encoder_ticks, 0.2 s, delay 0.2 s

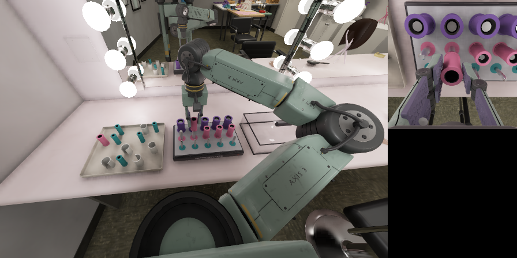R joints 70 104 -70 119 -67 100 -126, 610 -47 158, 0 0 -100, 0 -100 0, 28. Torso joints 567. Base. Head -6 49. Camera 234 -8 534, 66 -7 -75, -10 -100 0
2841,3236,1255,3403,1283,3185,614,28,567,0,0,2048,1983,2603

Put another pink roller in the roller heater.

2844,3205,1210,3435,1236,3154,623,24,567,0,0,2048,1983,2603
